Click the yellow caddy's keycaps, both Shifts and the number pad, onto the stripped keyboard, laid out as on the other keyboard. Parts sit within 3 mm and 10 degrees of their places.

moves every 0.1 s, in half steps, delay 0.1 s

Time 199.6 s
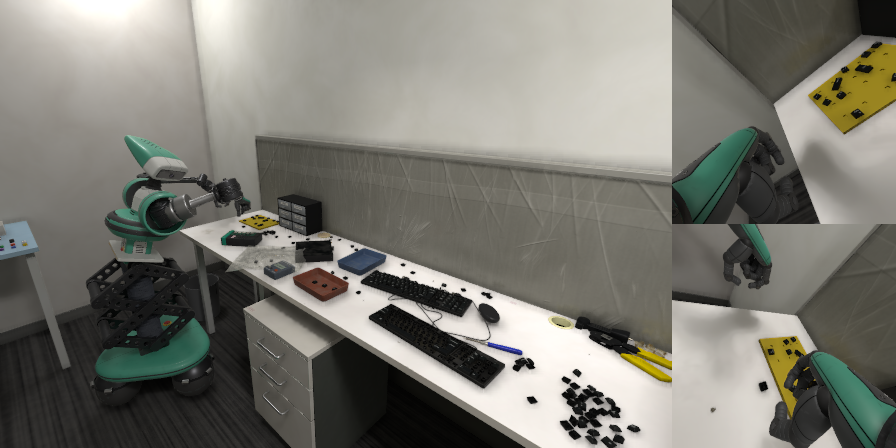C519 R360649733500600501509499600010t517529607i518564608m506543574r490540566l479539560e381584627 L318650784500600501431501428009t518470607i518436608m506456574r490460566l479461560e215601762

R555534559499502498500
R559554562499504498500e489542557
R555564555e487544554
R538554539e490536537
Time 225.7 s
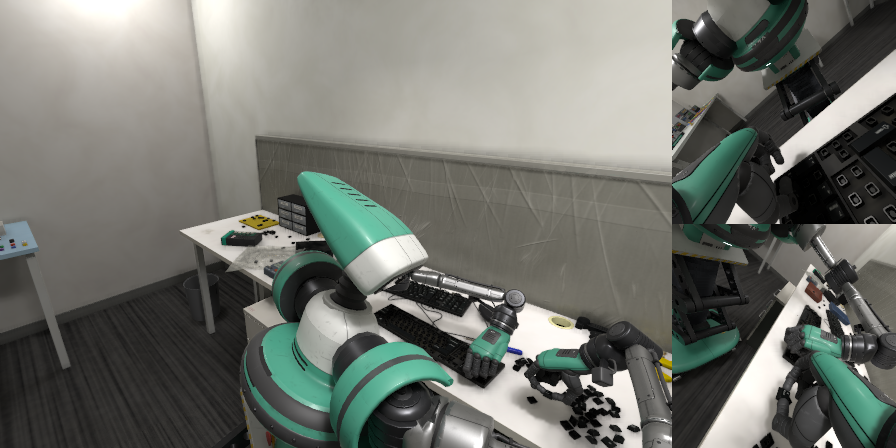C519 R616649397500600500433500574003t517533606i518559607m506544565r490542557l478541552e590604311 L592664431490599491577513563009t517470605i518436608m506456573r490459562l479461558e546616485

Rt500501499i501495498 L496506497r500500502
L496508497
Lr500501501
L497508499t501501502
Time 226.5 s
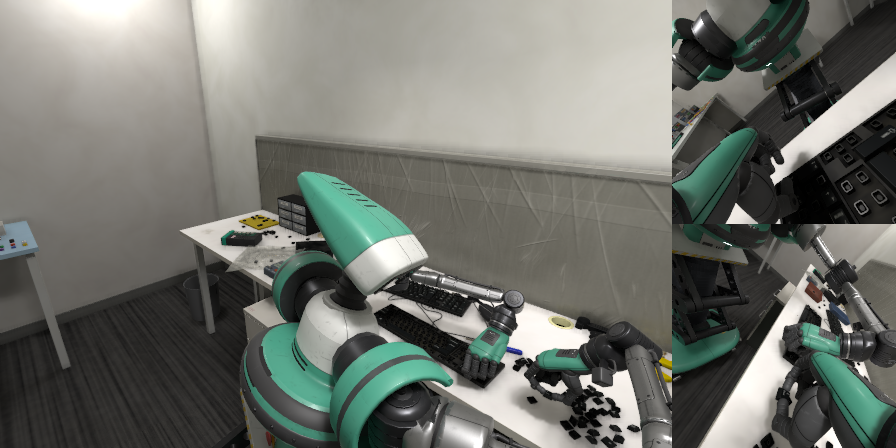C519 R616649397500600500433500574003t517533606i519558608m506544565r490542557l478541552e590604311 L591664430490599492577513563010t518471607i518436608m506456574r490460566l479461559e545616486

L532496519t500499499e513488478
L529498517
L516500510
L506498504
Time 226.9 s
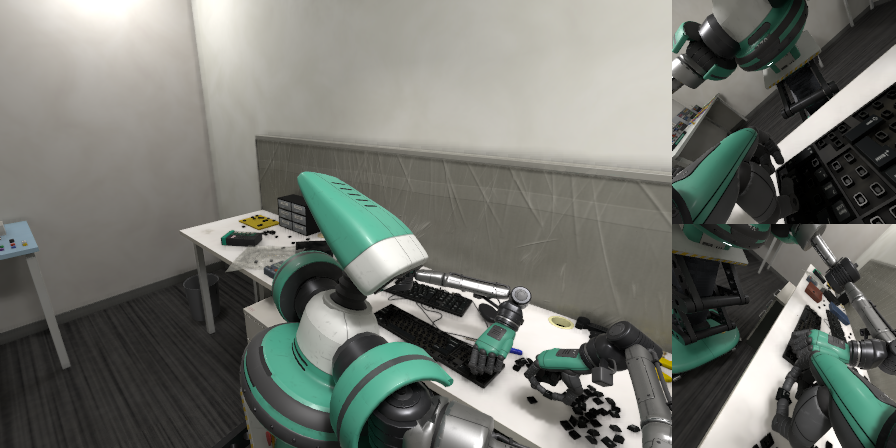C519 R616649397500600500433500574003t517533606i519558608m506544565r490542557l478541552e590604311 L596663433489599491577514563010t518471607i518436608m506456574r490460566l479461559e548614481

Lt499500500
hold
L497500499
L488500495
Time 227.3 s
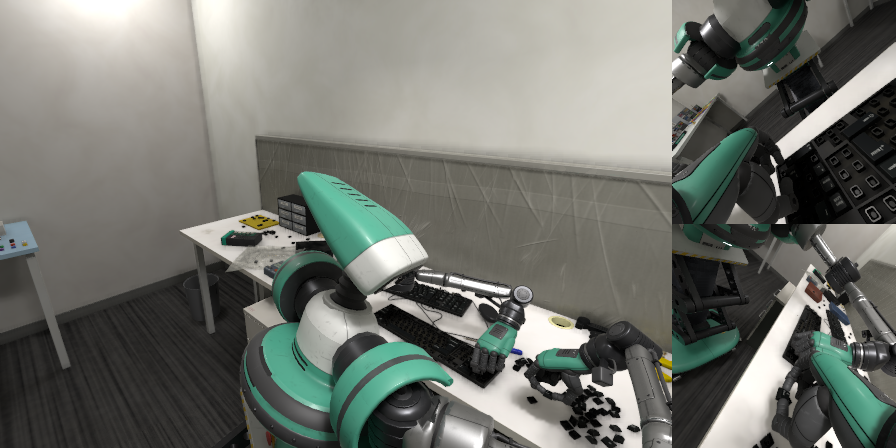C519 R616649397500600500433500574003t517533606i519558608m506544565r490542557l478541552e590604311 L597663434489599491577514563010t517471607i518435608m506456574r490460566l479461559e548614481

L478500489
L473500487
L476504488
L485506492
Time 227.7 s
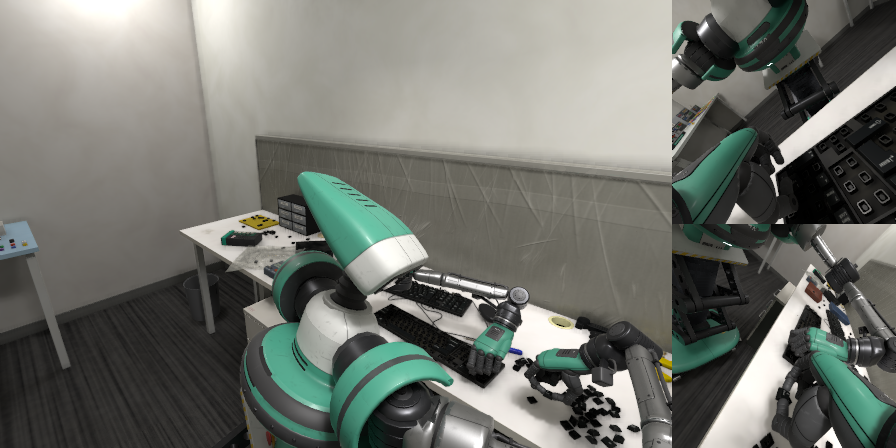C519 R616649397500600500433500574003t517533606i519558608m506544565r490542557l478541552e590604311 L594663432490599491577514563010t517471607i518435608m506456574r490460566l479461559e546615484

L493508495
L496506497
L496504497
L495506498
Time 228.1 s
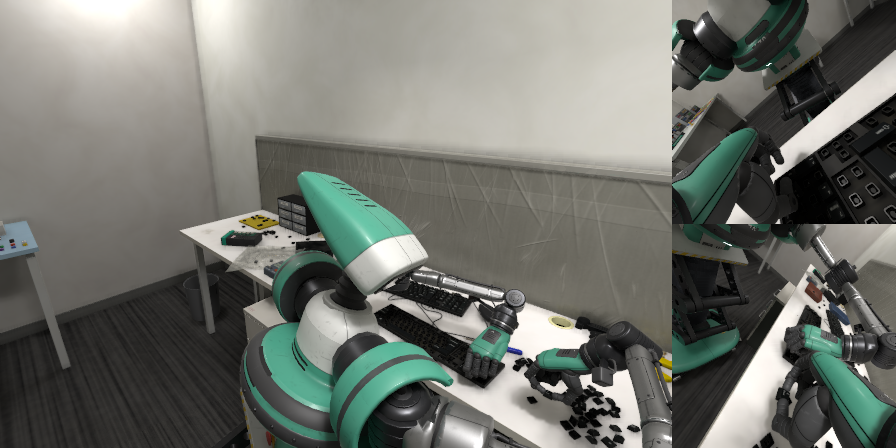C519 R616649397500600500433500574003t517533606i519558608m506544565r490542557l478541552e590604311 L592664431490599491577514563009t517470606i518435608m506456574r490460566l479461559e546616485

L495506498
L496508497t501501501
L497508499
L497508499
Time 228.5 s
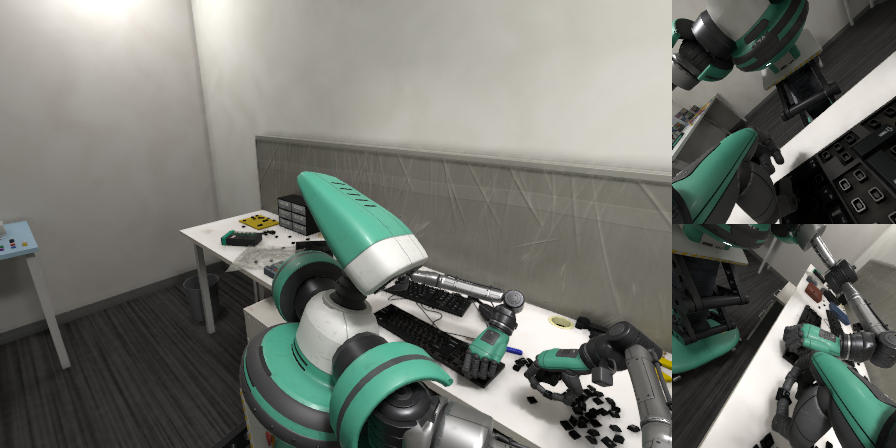C519 R616649397500600500433500574003t517533606i519558608m506544565r490542557l478541552e590604311 L591664430490599491577513563009t517470606i518435608m506456574r490460566l479461559e545616485

L497506499
L498498501
L501490502
L515488508e507488492
